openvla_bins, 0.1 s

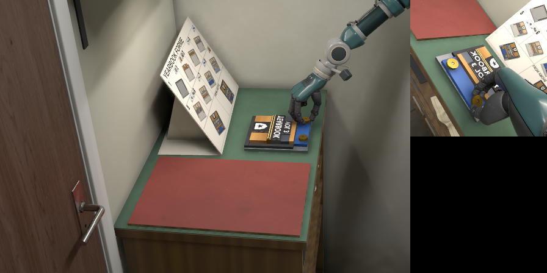R 304 -54 2051, 9 84 53, -96 21 -17, 17, tips 15 30 124, 24 60 125, 7 63 125, -10 40 62, -21 39 56. Base. Camera 1096, -9 -85 -52

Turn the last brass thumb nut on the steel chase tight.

128 128 128 128 128 128 4 128 128 128 128 128 128 128 128 128 128 128 127 127 128 127 128 128 128
